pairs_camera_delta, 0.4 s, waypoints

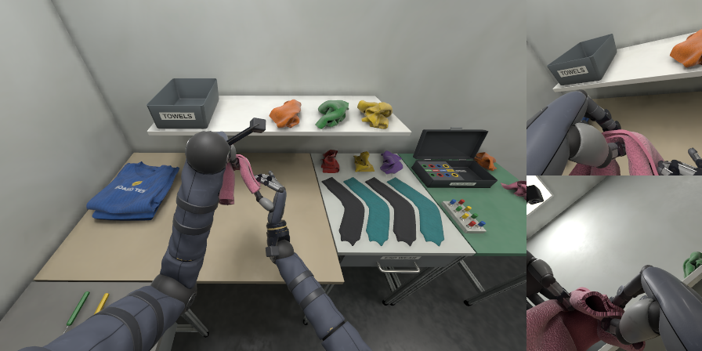R -22 13 599, -71 -67 21, 66 -74 -12, 3, tips 15 33 125, 21 51 126, 8 50 127, -12 47 121, -28 88 110. L -83 -45 567, 23 41 88, 46 75 -47, 5, tips 13 -31 126, 21 -50 125, 8 -52 126, -12 -45 121, -27 -49 109. Base. Head 0 43. Camera 775, 0 -73 -68

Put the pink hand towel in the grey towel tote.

R: position x=+0 y=+0 z=+0 grip=-3 thumb thumb_x=+4 thumb_y=+39 thumb_z=-19 index index_x=-1 index_y=-20 index_z=-9 middle middle_x=-4 middle_y=-13 middle_z=-7 ring ring_x=+0 ring_y=+0 ring_z=+0 little little_x=+0 little_y=+1 little_z=+0 | L: position x=+0 y=+0 z=+0 rotation rx=-0.1 ry=+0.1 rz=+0.0 grip=+36 thumb thumb_x=+3 thumb_y=+15 thumb_z=-2 index index_x=+0 index_y=-25 index_z=+0 middle middle_x=-4 middle_y=-24 middle_z=-2 ring ring_x=+0 ring_y=-28 ring_z=+1 little little_x=-1 little_y=-25 little_z=+0 | base forward=+0 left=+0 turn_left=+0.0 | head pan=+0.2 tilt=+0.0
